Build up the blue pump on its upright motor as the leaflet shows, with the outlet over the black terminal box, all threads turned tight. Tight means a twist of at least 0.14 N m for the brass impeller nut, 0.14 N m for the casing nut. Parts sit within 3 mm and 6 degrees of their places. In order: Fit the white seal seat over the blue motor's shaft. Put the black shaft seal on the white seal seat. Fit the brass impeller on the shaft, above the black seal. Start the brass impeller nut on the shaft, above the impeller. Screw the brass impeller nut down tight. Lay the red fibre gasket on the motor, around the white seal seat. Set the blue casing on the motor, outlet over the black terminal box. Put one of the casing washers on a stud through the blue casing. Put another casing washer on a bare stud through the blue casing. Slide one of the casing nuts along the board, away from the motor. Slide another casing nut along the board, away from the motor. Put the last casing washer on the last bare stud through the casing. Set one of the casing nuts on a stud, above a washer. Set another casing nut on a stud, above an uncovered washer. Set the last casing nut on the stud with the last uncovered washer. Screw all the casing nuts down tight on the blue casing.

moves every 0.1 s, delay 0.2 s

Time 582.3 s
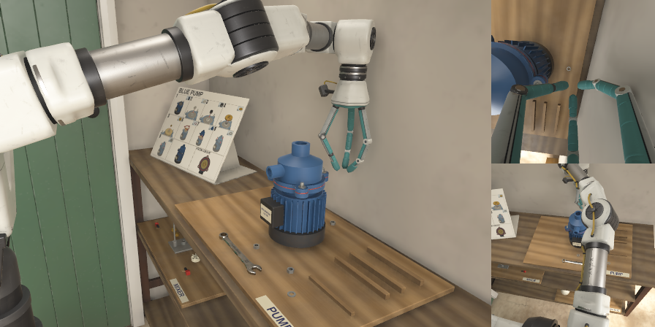C518 R560573468499600499599501512020t500484700i514508700m486508700e496500402

R495498500501505499500t500501499i498499499m502499499
R490497498501512499500t500506498i492495497m508496497
R487498497501522499500t500501500i499500500m501499500
R487501497500531499500t500505499i493496498m506496498
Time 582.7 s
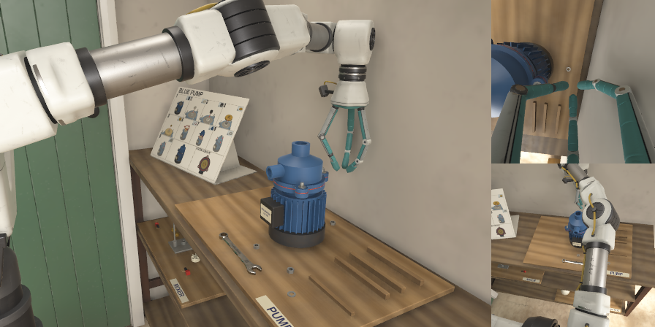C518 R559573469500600500600500508017t500485699i512507699m487507699e496499401

R490509499500536500500t500498501i504502501m497502501e500497496
R493517501500535500500m497502501e499501500
R494525501500526500500
R495531501500516500500
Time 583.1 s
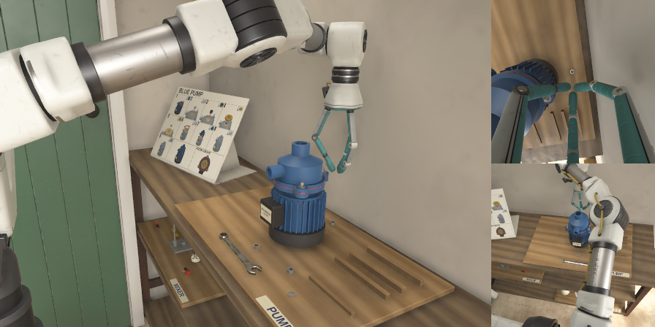C518 R556575468500600500596500471011t500487699i510505698m490506698e498495395

R496537501500506500500
R498539501500499500500
R499535501500495500500
R499530500501495500500e503518505
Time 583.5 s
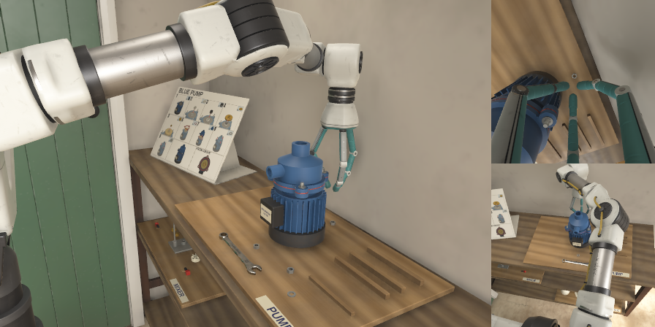C518 R555587468500600500588500453016t500486699i513507699m488507699e499498395

R499522500501495500500
R499515500
R499507500500498499500
hold
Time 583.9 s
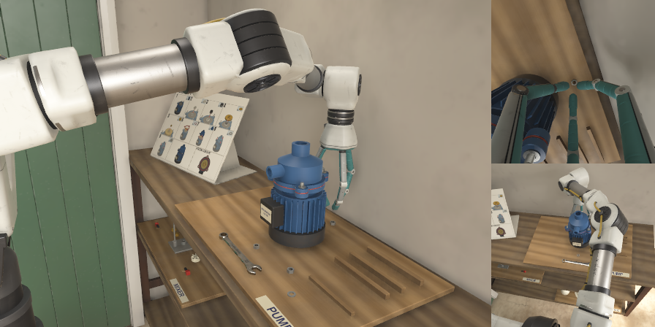C518 R555598468500600500591500459016t500486699i513507699m488507699e500504396

hold
hold
R499502500t500502500i499499500m502499500
R499506499499500501500t500503499i496498499m504498499
R499509499t500515494i481489492m519489492
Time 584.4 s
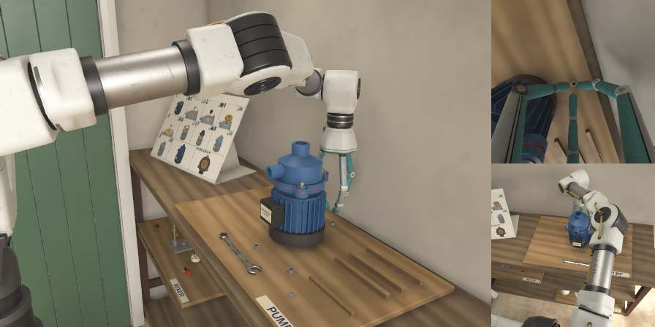C518 R555599468501600500592500460016t500486699i513507699m488507699e500505396

R499509499t500502501i498499501m501499501
R499509499t500509498i489494496m511493496
R499508499t500496502i504503502m496503502
R499509500i504503502
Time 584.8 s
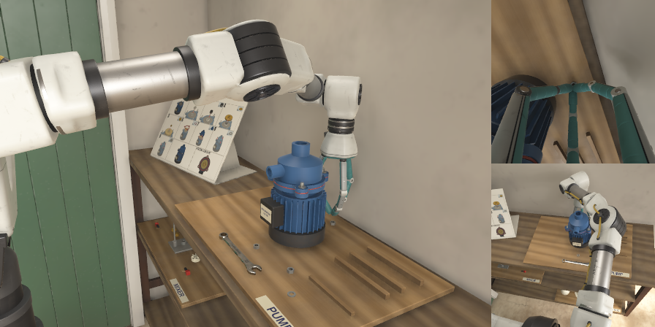C518 R555603468499600499592500460002t500492698i506503698m494503698e500508397

R499509500m496503502
R498508500
R498506500
hold
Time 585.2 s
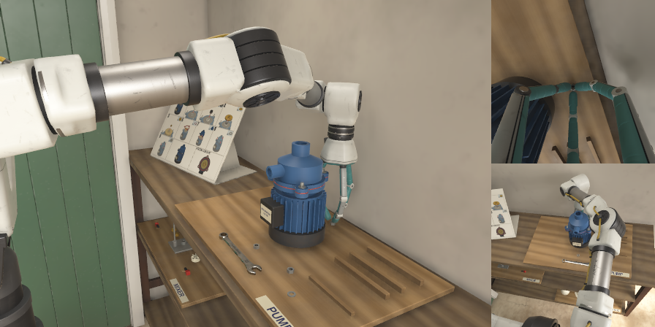C518 R555606467499600499592500460009t500489699i509505699m491505699e500510397

hold
hold
R497500503500499500500
R496500506500498500500
R494499509500497500500i501500500
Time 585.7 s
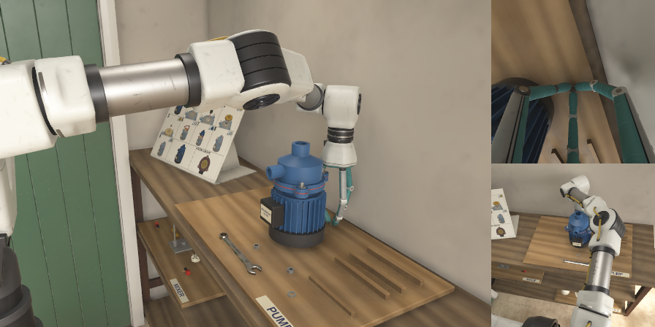C518 R555608467500600499592500460009t500489699i509505700m491506700e501511397

R493499511500496500500
R491499513500494500500
R490499516500492499500
R488499518501490499500i499500500m500499499
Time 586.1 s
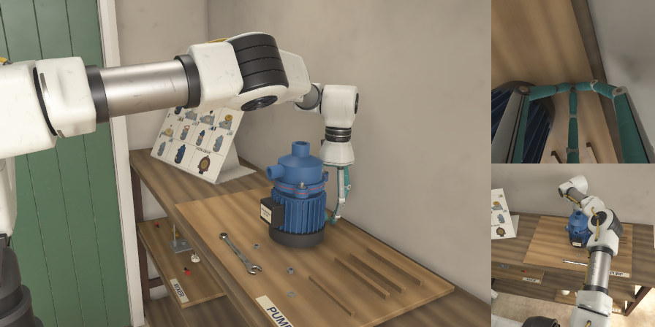C518 R554608470499600499593500463010t500489699i510506700m490506700e500512399

R487499519501488500500e492505517
R486499519500488500500
R486499519500488500500
R486499517500489500500m501500500
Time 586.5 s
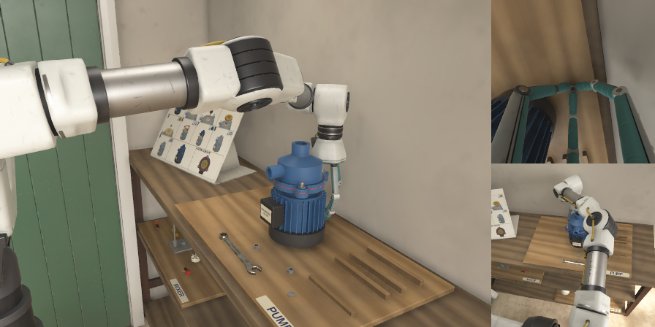C518 R551608476500600500597500474010t500489699i510506700m490505699e498513403

R487499514500491500500
R487499511500493500500
R487499508500495500500
R489499505500496500500
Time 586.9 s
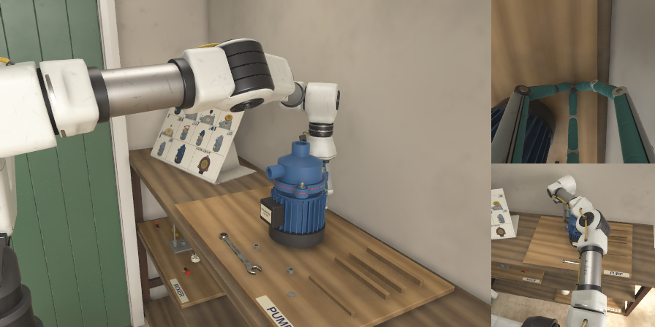C518 R546608483499600500599500488010t500489699i510506700m490506699e495514408

R491499503
Rm502499500
R497498500t500497500i503501499m498501500
R498493500t500493500i506503499m495503500
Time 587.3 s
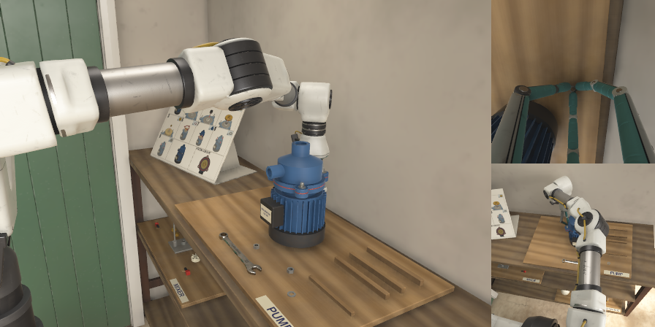C518 R543608485499600500600501493010t500489699i510506700m490506699e495514409

R499487500i505503500m494504500
R499482500t500497500m497502500
R498482500
R498487500
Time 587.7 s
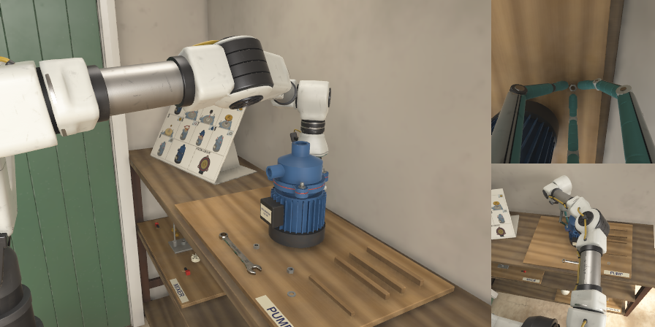C518 R542606485499600500600501493021t500483699i515508699m486508699e495513408

hold
hold
hold
R488496505500499499500e497494504
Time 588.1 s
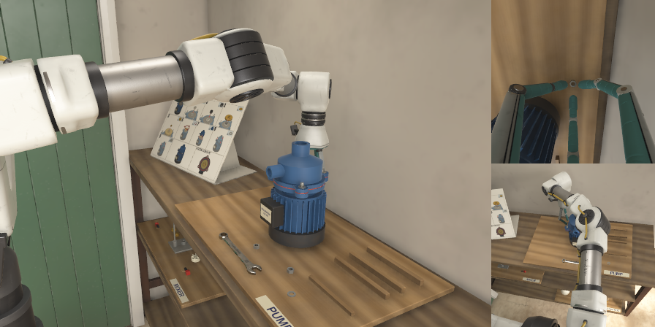C518 R542602485499600500600501493023t500482699i515509699m485509699e495510408

R476494511500497498500
R461491515501495498500
R449490513501492498500
R438489506501489498500
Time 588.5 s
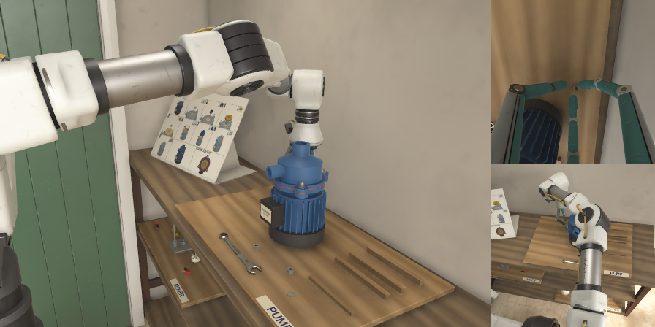C518 R537600488501600500600499496023t500482699i515509699m485509699e494507408

R429490496500486498500e500467483
R426492484500484498500e500464478
R426494473500482498500e501466473
R431496461500481498500e503469466
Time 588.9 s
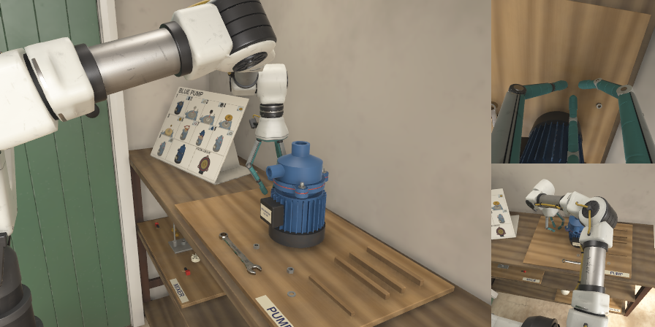C518 R515597489504600501599496510023t500482699i515509699m485509699e495497403

R439497451500481498500e503471463
R458499440500481498500e506475453
R478500431500481498500e509482443
R503502429499483498500e511491438
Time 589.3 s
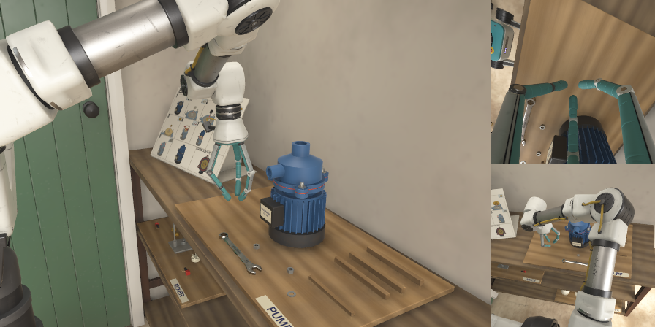C518 R492596475508600503594492533023t500482699i515509699m485509699e495484392

R520503433499485498500e511499435
R530505444499488498500e509505442
R532506455499490499500e506507452
R529506469499493499500e505510466
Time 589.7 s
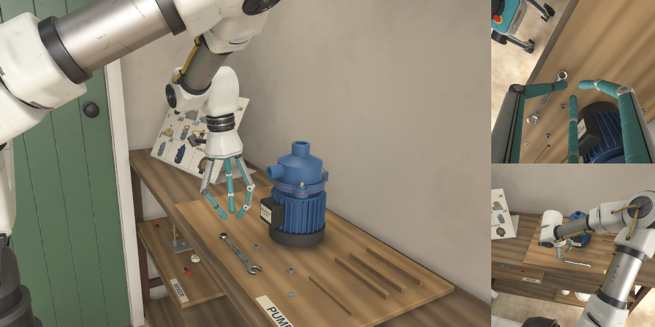C518 R494597450510599505585489552023t500482699i515509699m485509699e498479370

R524505481499496499500e506514476
R515503491e505512485
hold
hold
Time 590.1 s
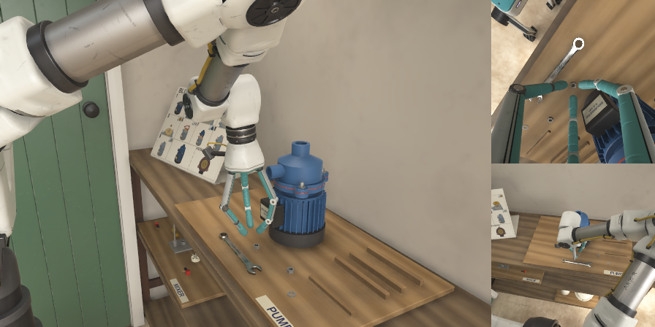C518 R505599439510599506580488559023t500482699i515509699m485509699e500482355

hold
R500503503499499500500
R501508503
R501513503499498501500
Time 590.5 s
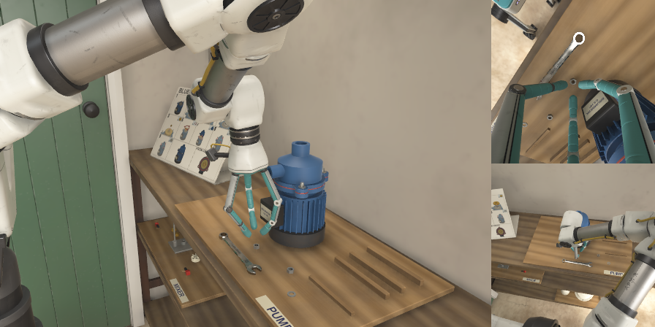C518 R506599438511599505580488559023t500482699i515509699m485509699e501483354

R501514503500497500500
R500514502500498500500
R499513501e506516499
R499510500e507520495
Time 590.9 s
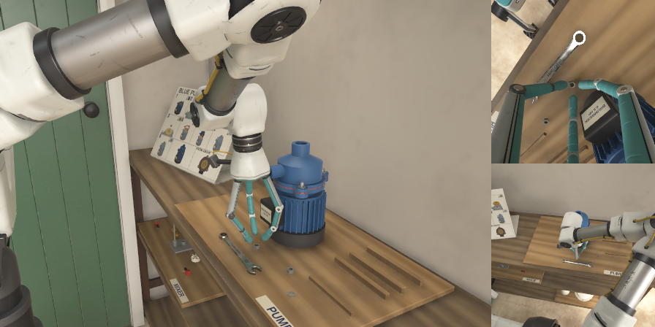C518 R506604439510599505578489561023t500482699i515509699m485509699e502486356

R499508499e506518494
R499503500e504512494
Re502506497
hold
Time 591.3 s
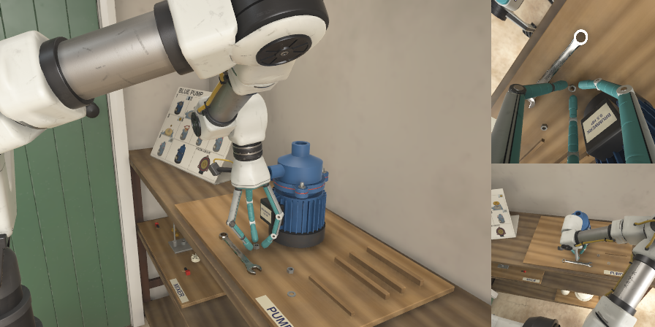C518 R507608439510599505578489561023t500482699i515509699m485509699e504491355

Rt500501500
hold
Rt500504500i496498500m504498500
Rt500504500
Rt500504500i496498500m504498500
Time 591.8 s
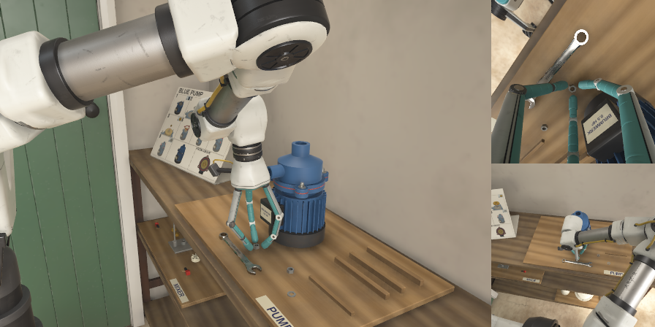C518 R506608439510599505578489561022t500483699i515509699m485509699e504493355

Rt500504500i496498500m504498500
Rt500504500i496498500m504498500
Rt500504500i496497500m500499500
Rt500501499i498498499m502498499
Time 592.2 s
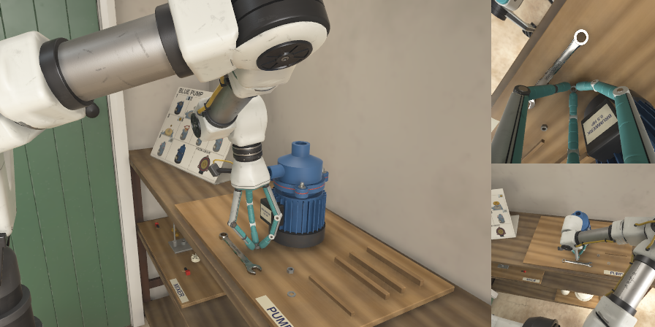C518 R506608439510599505578489561011t500488699i510506700m490506700e504493355

Rm503498498
hold
Rm503500499
Rm501500500
hold
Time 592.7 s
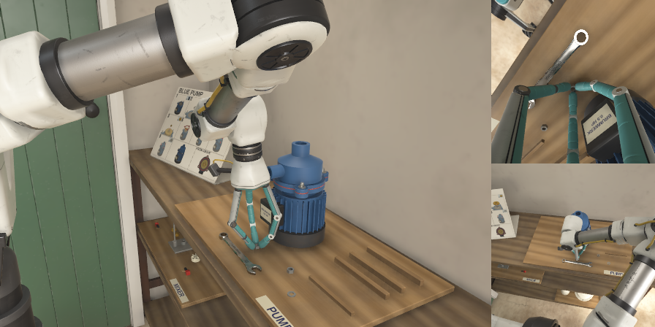C518 R506608439510599505578489561009t500489699i509505699m491506699e504493355

hold
R500499498500499500500
R502499495500498500500
R504499492500497500500m501499500
R505500489499496499500
R507500487499493499500
R508499485499491499500e500507480
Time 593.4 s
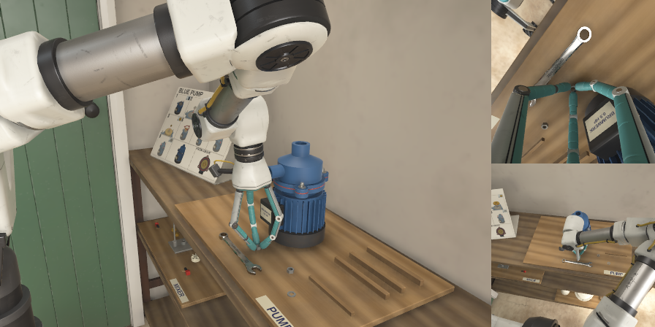C518 R507608438510599505577489563009t500489699i509505699m491506699e504493353

R509499483499490500500e501514474
R510499483499490500500e500513476
R510499483498490499500e499507478
R509499485499491499500
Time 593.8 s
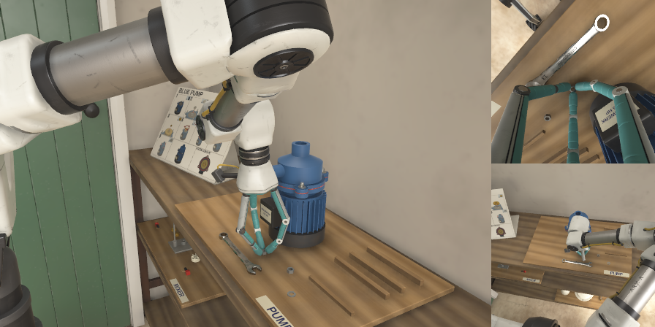C518 R510608432510599505570489571009t500489699i510505699m491506699e504495346

R507499487499492499500i498499499
R505500489499494500500
R504500491499496500500
R503499493e499507489
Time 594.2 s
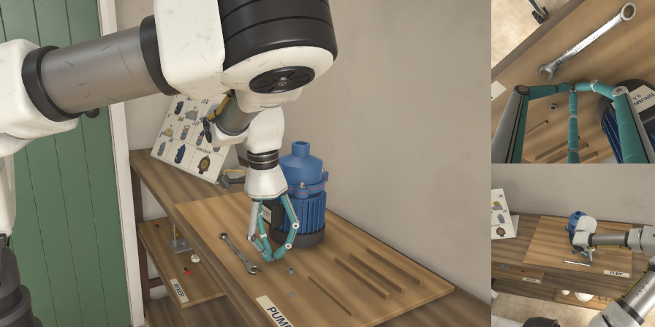C518 R514608426510599505561490578009t500489699i509505699m491505699e504497339

R501499496e500507493
Ri499499500e501508495
Ri499500500
Rt500499500i501500500m499500500
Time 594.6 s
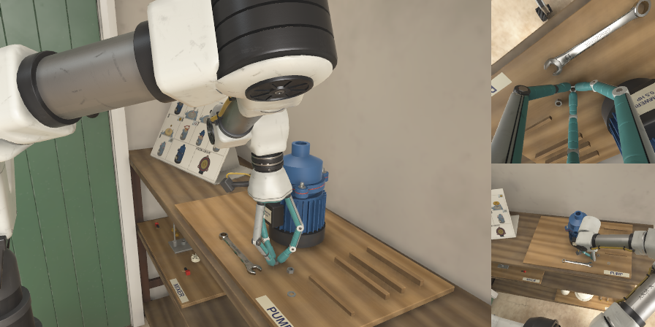C518 R516608423510599505558491581009t500489699i509505699m491505699e503498336

Rt500498500i502501500m498501500
Rt500497500i503501500
Rt500497500i503502500m498502500
Rt500497500i503502500m496502500
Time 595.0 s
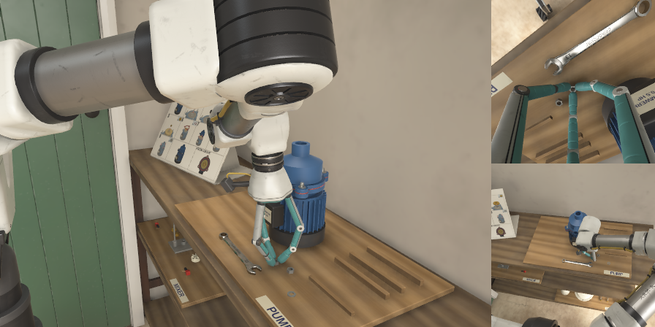C518 R516608423510599505558491581010t500488699i510506699m490506699e503499336

Ri503502500m496502500
Rt500498500
Rt500499501
R499497500t500499501
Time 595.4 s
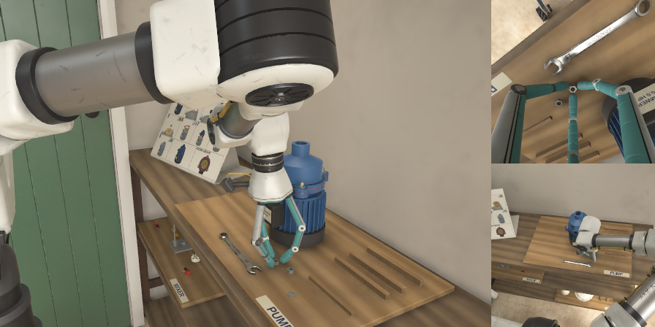C518 R516608423510599505558491581019t500484699i514508699m486508699e503499336

R500493501499500501500
R500487501498500503500
R500482502498499504500
R500480502498499504500
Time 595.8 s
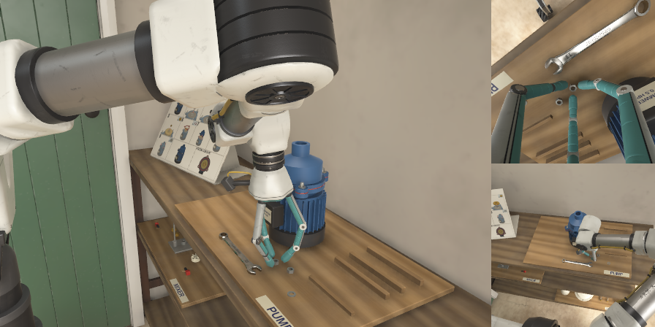C518 R516607423509600504559491581021t500483700i515508699m485508699e503499336

R499485501498500503500
hold
hold
R499498500500500500500
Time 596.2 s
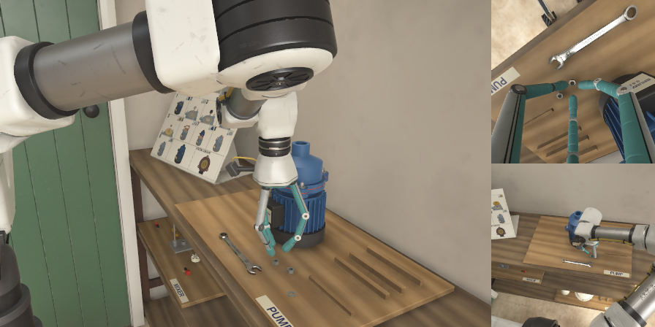C518 R516601423504600502558496581021t500483700i515508699m485508699e503496337

hold
R499498499500498500500
R501495492500490500500
R503491484500480500500
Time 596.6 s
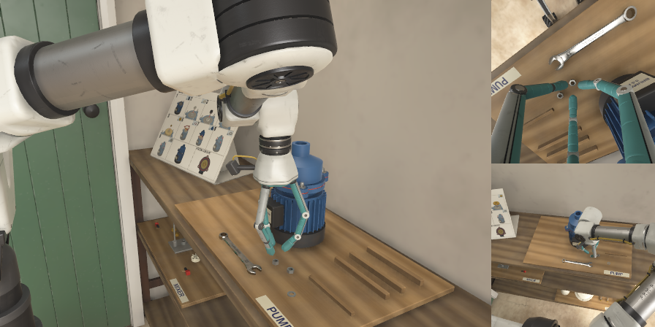C518 R516601423504600502558496581021t500483700i515508699m485508699e503496337

R504488476499468500500
R504488473498459500500e491499473
R505490473498454501500
R505492473498453501500
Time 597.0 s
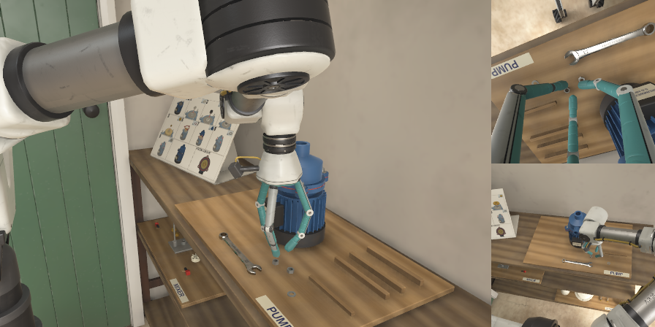C518 R517598417503600502533497594021t500483700i515508699m485508699e501496331

R505493473498452501500
R505494472498453501500e490503475
R505495471498457500500
R505496473499464500500
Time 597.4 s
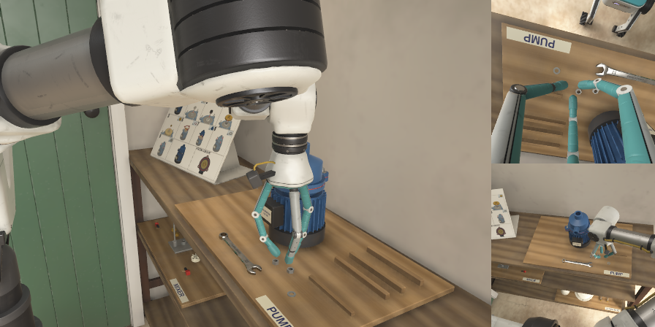C518 R519596407501600502475499597021t500483700i515508699m485508699e498497321

R503497481499477500500
hold
R499499499499497500500
hold
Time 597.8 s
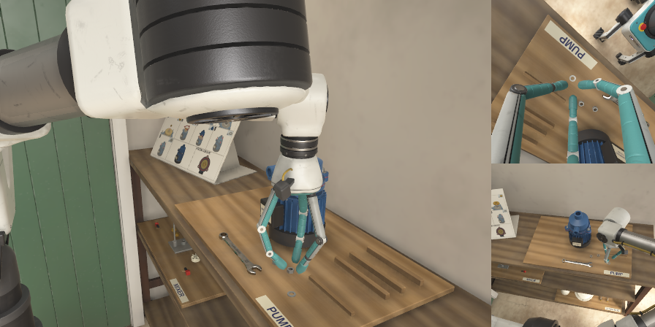C518 R521595398500600501439499579021t500483700i515508699m485508699e494498313

hold
Rt500499500i501501501m499501501
Rt500488503i510506504m490506504
Rt500463506i532518506m468518506
R499498501t500445503i553530503m448530503
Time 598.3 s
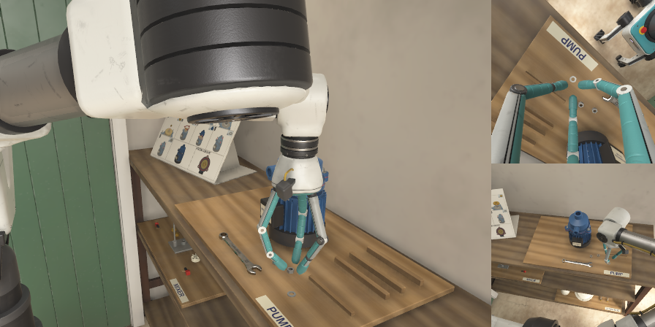C518 R521595398500600500438500579022t500483700i515509699m485509699e494498313

Rt500444497i554531496m447531496
Rt500461494i534520493m466520493
hold
hold
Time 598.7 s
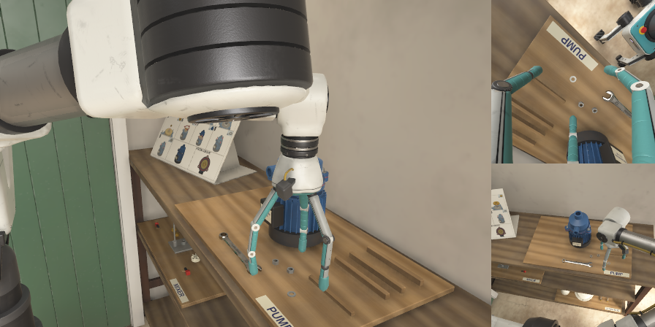C518 R521595398500600500438500579145t500422704i569540704m431540704e494498313

hold
R499498500t500503500i497498500m503498500
R499497500t500508500i492495500m508495500
R498498500t500511500i489494500m511494500
R498500501t500511500i489494500m510494500
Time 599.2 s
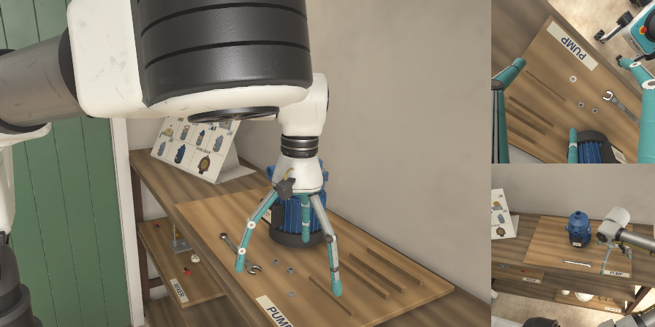C518 R521594398500600500438500579175t500405700i582547699m418547699e494498313

R498502501t500511500i489494500m510494500
R499503501t500511500i490494500m510494500
R499504500t500511500i489494500m510494500
R499504500t500511500i489494500m510494500
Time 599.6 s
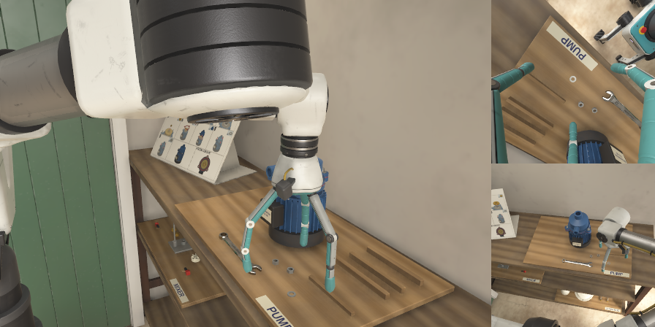C518 R521595398500600500438500579144t500420700i567539699m432539700e494498313

R499504500t500511500i489494500m511494500
R498504501t500511499i489494500m511494500
R498504501t500511499i489494500m511494500
R498504501t500512500i490494500m510494500
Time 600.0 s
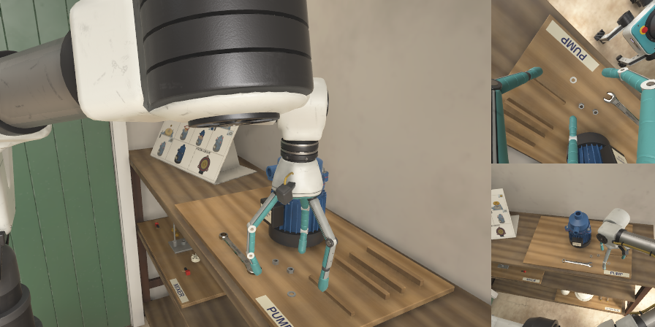C518 R521596398500600500438500579112t500436700i553531699m446531699e495499313

R499504501t500513500i490494495m510494498
R499504500t500512495i490494485m510494488
R499504500t500512483i490494474m510494479
R499505500t500512472i490494475m510494473
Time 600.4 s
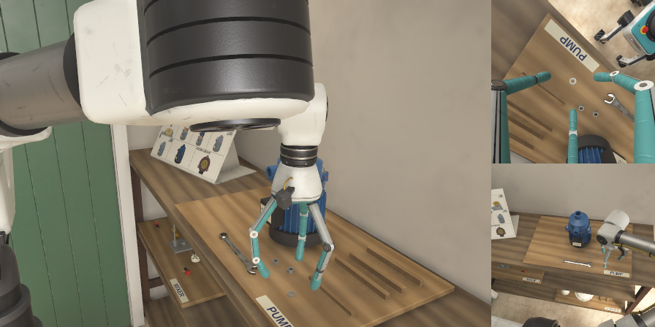C518 R521598398500600500438500579080t500452699i538522698m460523699e495500314

R499505501t500512476i491495485m509495481
R499505501t500511487i492495495m509495491
R498505501t500510497m508496498
R498505500t500505500i496497500m505497500
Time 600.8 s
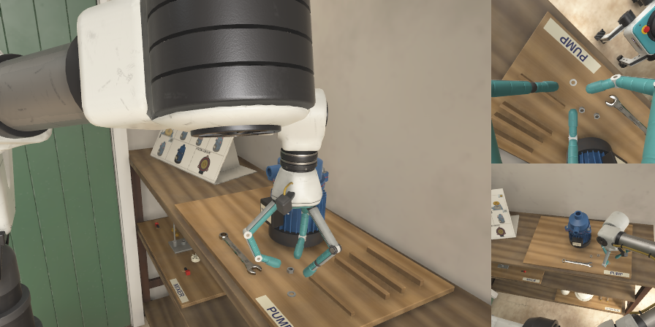C518 R521601398500600500438500579044t500470671i523514668m476514669e495501314

R499504500t500501500i499499500m501499500
R499504501t500505497i493496497m505497497
R499504501t500502500i499500500m501500500
R498504501t500503499i497498499m504498499e500501499
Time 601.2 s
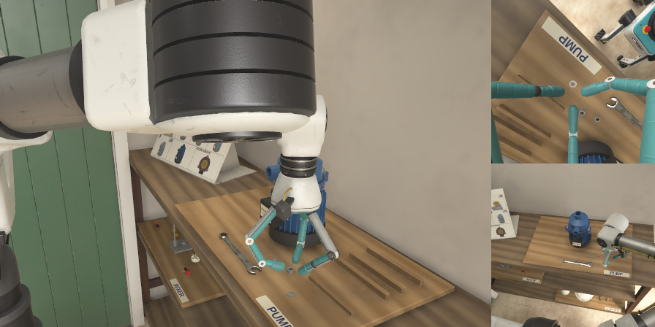C518 R521603398500600500438500579028t500479668i518510668m483510668e496502314

R499503500t500499501i503502501m498501501
R499503500t500499501i502501501m498501501
R499503500
R498503501
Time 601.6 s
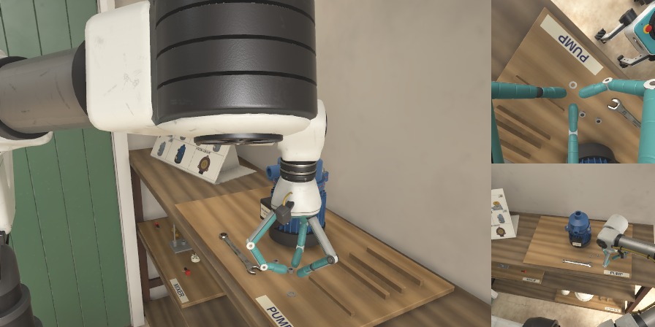C518 R521605398500600500438500579022t500482666i515508666m486508666e496502315

R498502501
R498502501
R499502500
R499502500
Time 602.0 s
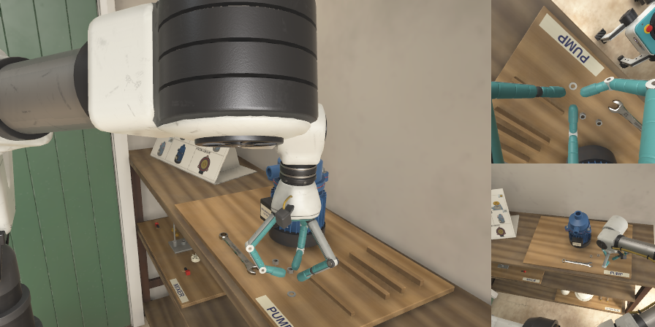C518 R521606398500600500438500579026t500481668i516509667m484510667e496503315

R499501500
R499501501
hold
hold
